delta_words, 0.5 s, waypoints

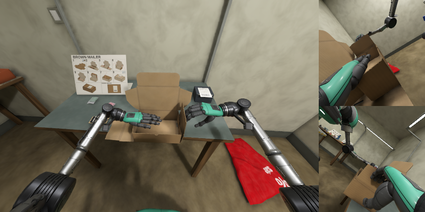R 156 394 334, -66 75 -2, -75 -66 -2, 60, tips 15 9 124, 21 84 125, 4 85 126, -13 85 121, -28 87 109. L -83 492 359, 46 89 -8, -89 46 -2, 28, tips 51 -106 75, 26 -144 97, 4 -153 101, -18 -145 97, -39 -121 88. Base. Camera 1299, 0 66 75, 100 1 0

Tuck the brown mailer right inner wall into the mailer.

R left 55 down 12 away 2 tipnear 2 cw 3 tipright 5 close 1t500500500i500500500m500500500r500501500l500501500 L left 1 down 9 near 1 tipnear 1 tipright 1 open 1t503501500i500500500r500501501l500498497 B500500500
